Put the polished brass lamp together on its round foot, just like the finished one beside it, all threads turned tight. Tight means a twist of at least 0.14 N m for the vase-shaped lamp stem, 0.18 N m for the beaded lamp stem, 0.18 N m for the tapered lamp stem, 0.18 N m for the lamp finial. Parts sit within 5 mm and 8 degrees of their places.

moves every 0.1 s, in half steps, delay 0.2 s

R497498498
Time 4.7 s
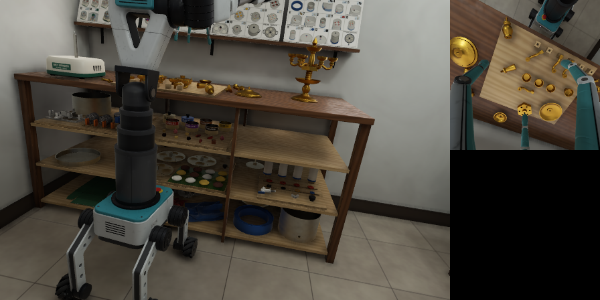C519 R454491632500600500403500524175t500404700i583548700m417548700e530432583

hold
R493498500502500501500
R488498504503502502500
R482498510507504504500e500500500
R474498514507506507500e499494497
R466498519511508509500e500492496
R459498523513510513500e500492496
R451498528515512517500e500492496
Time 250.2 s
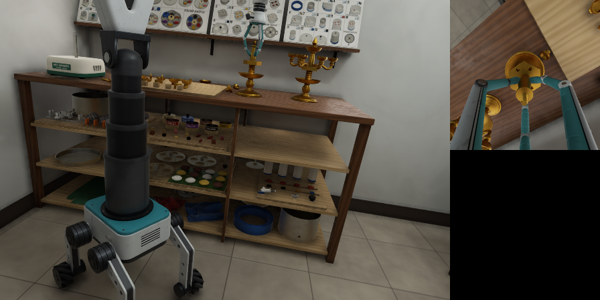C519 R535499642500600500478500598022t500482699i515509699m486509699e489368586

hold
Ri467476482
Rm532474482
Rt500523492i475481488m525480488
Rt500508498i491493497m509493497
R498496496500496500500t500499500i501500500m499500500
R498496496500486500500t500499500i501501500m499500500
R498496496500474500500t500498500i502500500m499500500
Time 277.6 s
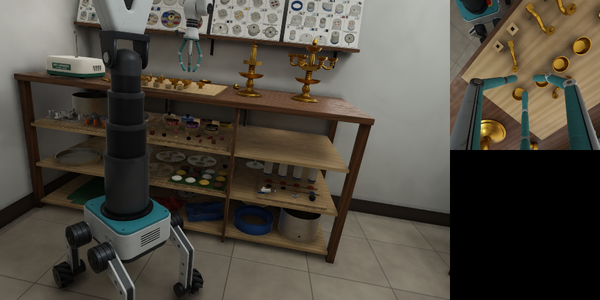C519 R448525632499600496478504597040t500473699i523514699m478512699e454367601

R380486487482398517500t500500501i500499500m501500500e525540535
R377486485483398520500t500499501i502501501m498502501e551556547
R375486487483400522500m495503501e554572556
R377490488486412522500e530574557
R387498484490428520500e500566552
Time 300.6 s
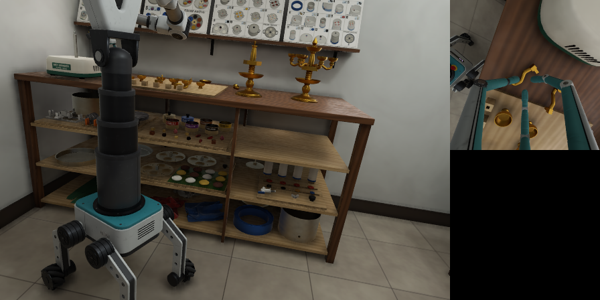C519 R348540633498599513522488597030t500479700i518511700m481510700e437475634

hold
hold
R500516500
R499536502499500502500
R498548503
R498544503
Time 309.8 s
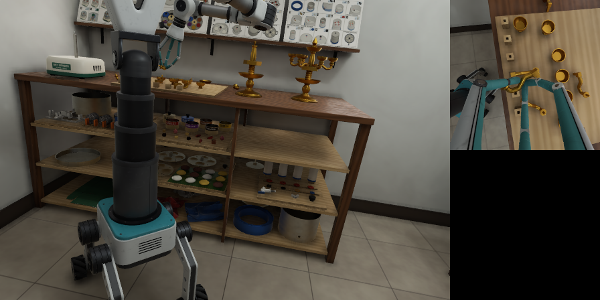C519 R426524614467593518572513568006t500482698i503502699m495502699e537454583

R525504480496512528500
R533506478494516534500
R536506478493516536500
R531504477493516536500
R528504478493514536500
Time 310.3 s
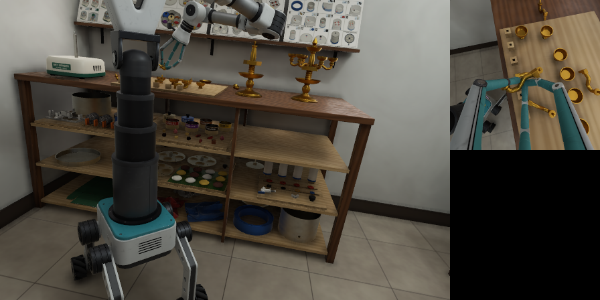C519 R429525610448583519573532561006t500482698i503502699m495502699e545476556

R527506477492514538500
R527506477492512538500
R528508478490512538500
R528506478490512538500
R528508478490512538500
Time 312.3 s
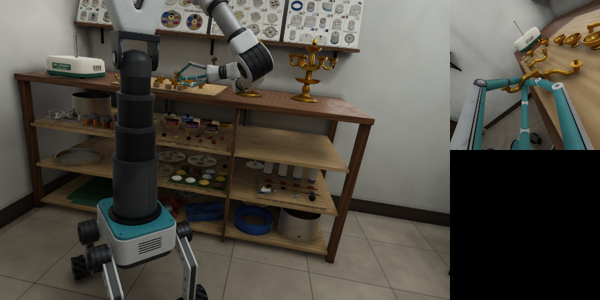C519 R447535594405523522530590532005t500482698i503502699m495502699e523505489

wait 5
R496500502510498492500
R493504503520496484500
R493506503526494478500
R493506503526494478500
R496502502520496484500
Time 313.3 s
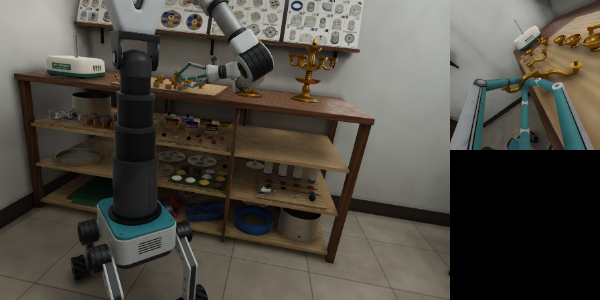C519 R447536595407527523534586539005t500482698i503502699m495502699e523505489

R497500501510498492500
hold
hold
hold
hold
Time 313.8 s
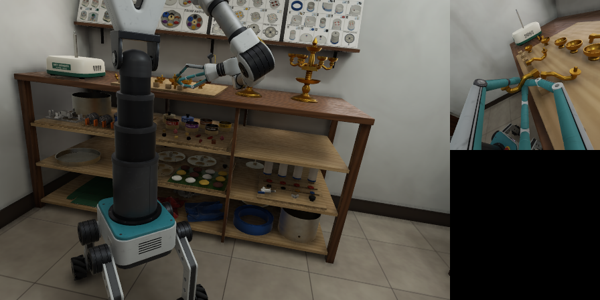C519 R446537595409533524540578548005t500482698i503502699m495502699e524504489

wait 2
R497502501499498497500
R497504501
R497506501
R498506499
R498508499
R497506498
R493504496
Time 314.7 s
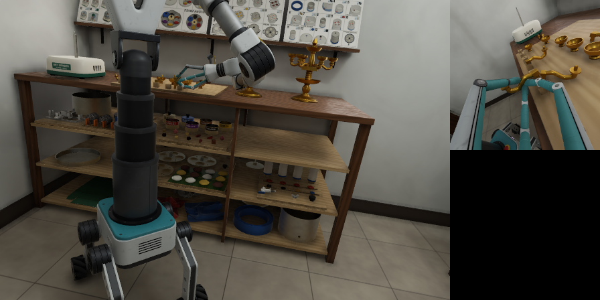C519 R446539595409534523541578548005t500482698i503502699m495502699e524504490

R494500494
R499500494498500503500
R501502498497500505500
R499502502496500507500
R496502502493500507500
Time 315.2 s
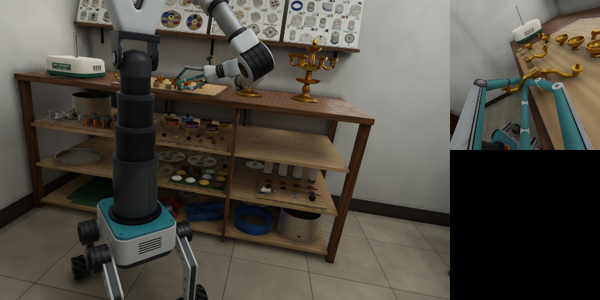C519 R446540594408533522540579547005t500482698i503502699m495502699e523505490

R498502503492500509500
R501504503492500509500
hold
hold
hold
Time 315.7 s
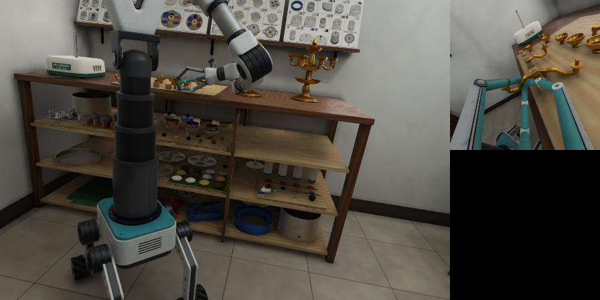C519 R446540595406528521535583543005t500482698i503502699m495502699e522506491

R498498499499500502500
R500498500495500508500
R502500501489500517500
R500500500489500514500
R499500502
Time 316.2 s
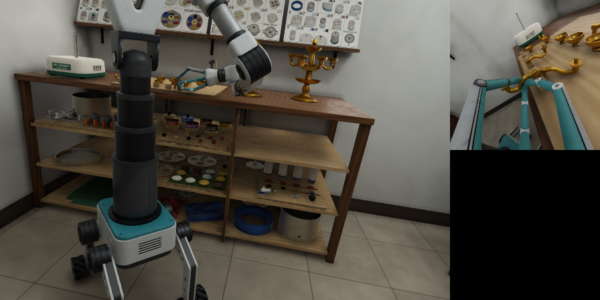C519 R446540595405524520531586541005t500482698i503502699m495502699e522507492

R497500501496500502500
R497500501497500501500
hold
R498502499
hold
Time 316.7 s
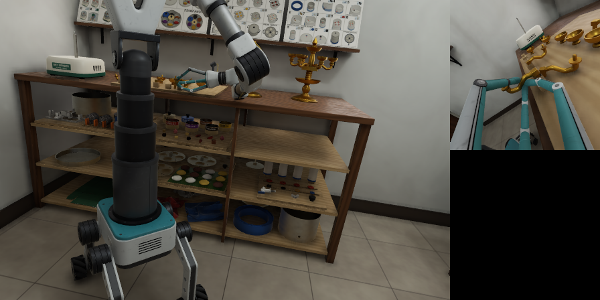C519 R446540595404521519527589537005t500482698i503502699m495502699e521508493

hold
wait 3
R499498502
hold
hold
hold
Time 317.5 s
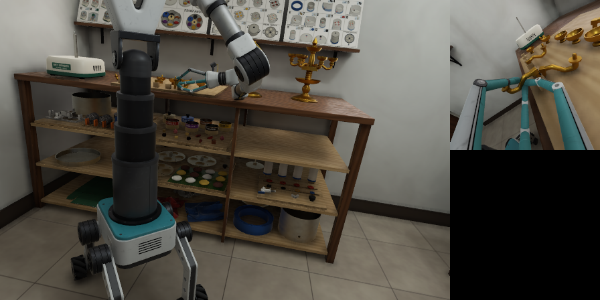C519 R446541595404522519527589537005t500482698i504501699m496502699e521508493

R497498501497500501500
R499496502489500502500
R500494504482500503500
R501496503483500501500
R499498502488500500500
R498500499494500501500
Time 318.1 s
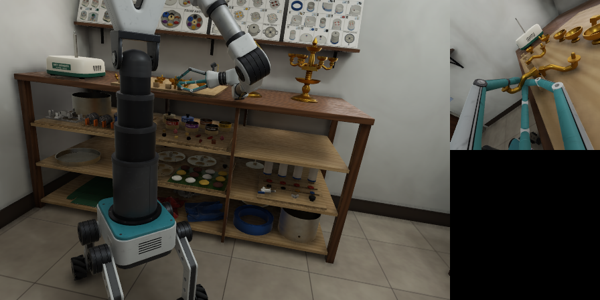C519 R447540596404522518526591531005t500482698i504501699m496503699e523508495

hold
R499500502497500501500
R499502502
hold
hold
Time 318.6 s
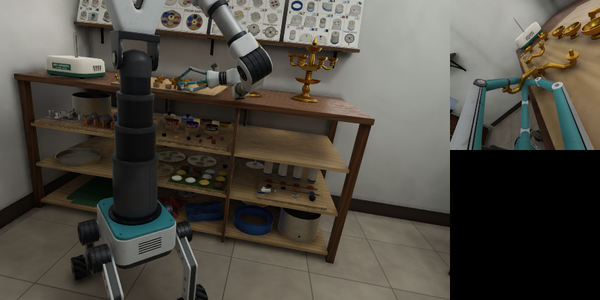C519 R447541596404522517526593527006t500481698i504501699m496503699e524507496

hold
Rt500508498i488494495m510494495
Rt500503500i496498499m503498499
Rt500499500i501500500m499500500
Rt500499500i501501500m499501500
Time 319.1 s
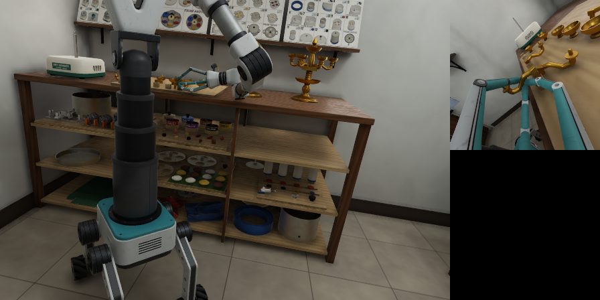C519 R447541596404522517526593527006t500481698i505501699m496503699e524507496

Rt500498500i501501500m498501500
Rt500498500i501501500m498500500
Rt500497500i502501500m497500500
Rt500498500i505502500m496502500
Ri509506500m491505500
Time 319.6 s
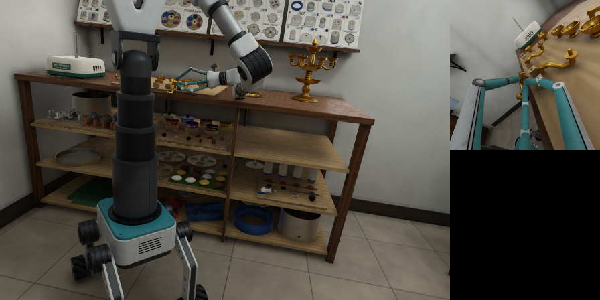C519 R447541596404522517526593527014t500477699i507503699m493505699e524507496

Rt500501501i508506500
Rt500502501m494503500
R499498497t500503500
R501498498t500503500i501501500
R507496497
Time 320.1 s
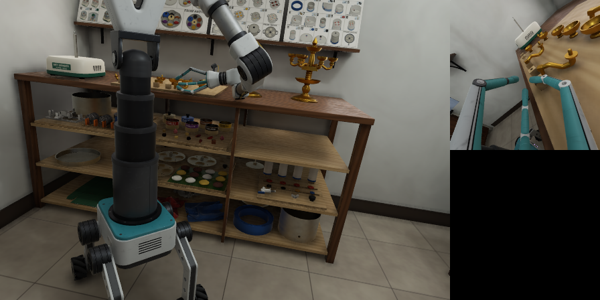C519 R447541596404522517526593527026t500479699i516509699m484509699e524507496

R514496497
R525492495
R535490494
R546488491
R551486490
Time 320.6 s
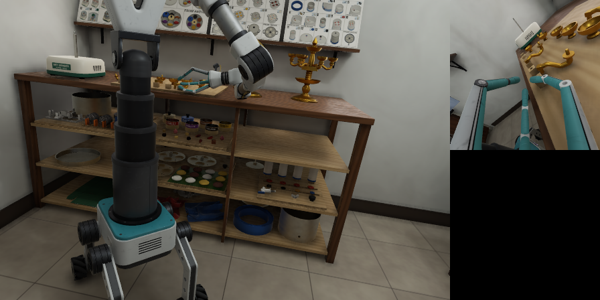C519 R451540595404522517526593527026t500480699i517510699m484509699e525506495

R539488494
hold
hold
hold
R496484500497500479500t500497500i503502500m497502500
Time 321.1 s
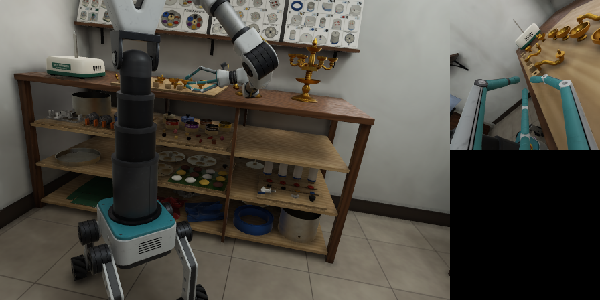C519 R458538594404522517526593527026t500480699i517510699m484509699e527503494

R494468498494500458500t500495500i505503500m495503500
R491458499493498441500e581414519
R491460499492500438500e568428532
R490464501491500437500e551452547
R490466501490500439500e537474562
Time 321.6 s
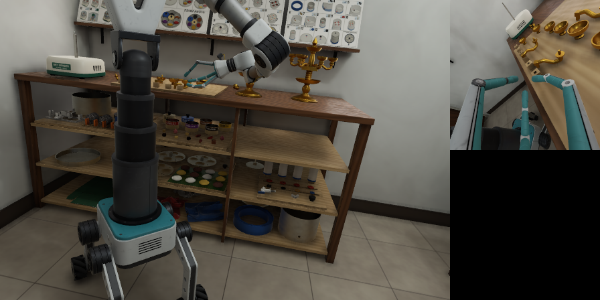C519 R458535594414550515552582523036t500475699i521512700m479512699e538491496

R488468500490500439500e529488585
R487470501491500437500e524492611
R489472502491500437500e531472641
R488470504489500436500e536448673
R486472503489500436500
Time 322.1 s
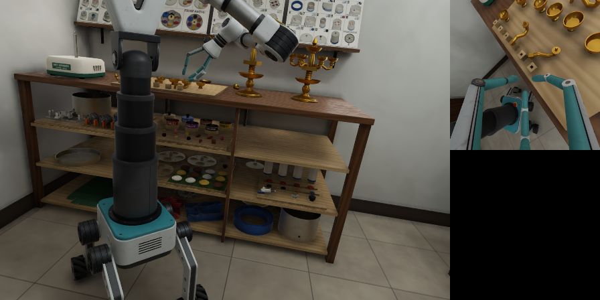C519 R458531594447584509584551518037t500475699i522513700m479512699e546487515

R484470502491500437500
R486470500491500440500
R487470499491502444500e465378706
R491476499494502458500e463400650
R496484500
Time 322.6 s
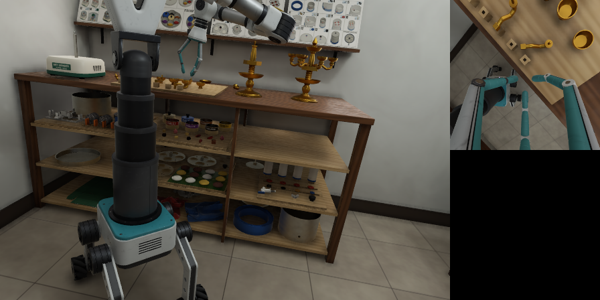C519 R458526594490599502598510515037t500475699i522513700m479512699e548466561

hold
hold
R499498497500500500500
hold
hold
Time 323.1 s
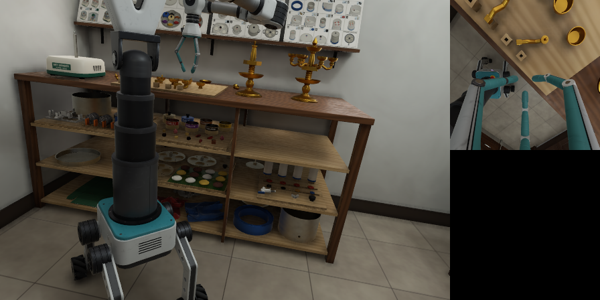C519 R459524594500600500599500514037t500475699i522513700m479512699e544458572

hold
hold
hold
R498496496
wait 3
B499499498
B494492487
R500498496 B486480469
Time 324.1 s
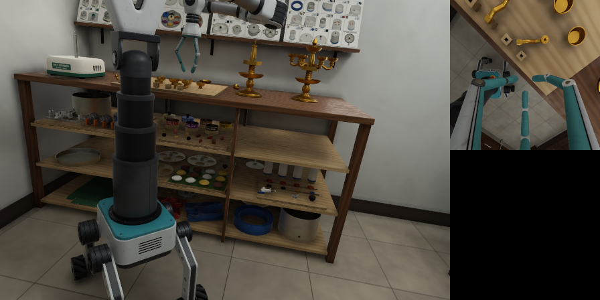C519 R459524594500600500599500514037t500475699i522513700m479512699e545457572

B478469452
B473462441
B471460438
B473464442
B478472453
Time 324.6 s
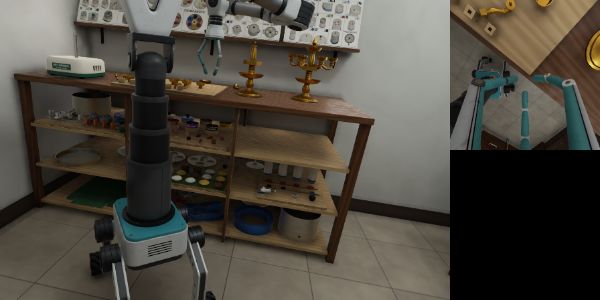C519 R501524585499600500600501495037t500475699i522513700m479512699e576459548

B486483470
hold
hold
hold
hold
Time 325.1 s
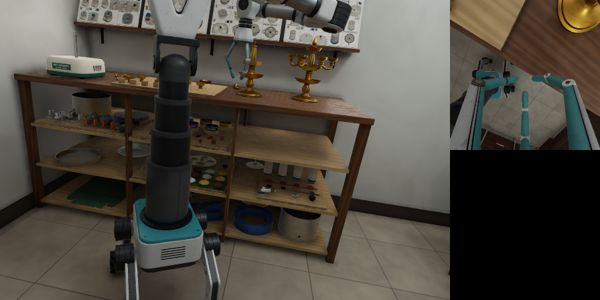C519 R514524579500600500599500488037t500475699i522513700m479512699e591456537

hold
hold
hold
hold
hold
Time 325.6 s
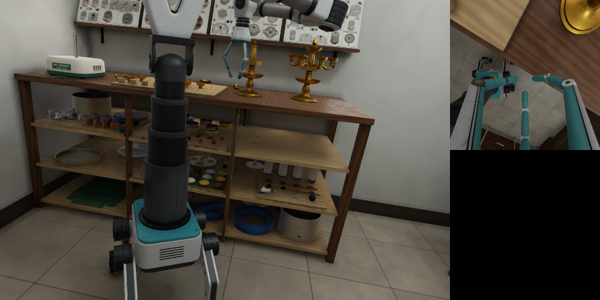C519 R515524579500600500599500488037t500475699i522513700m479512699e591458535

hold
R481478500
R461462501503500499500
R430460505506500499500
R410474507508502498500
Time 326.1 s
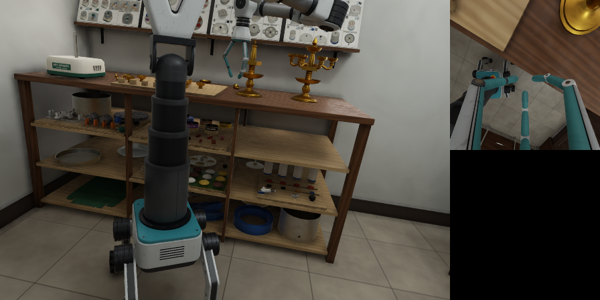C519 R511520580500600501599500488037t500475699i522513700m479512699e591454540

R400486507510502499500e434332629
R391492506513502499500e399338635
R384494504513502499500e378362631
R371496505514502500500e346386629
R360494507518504502500e323408617
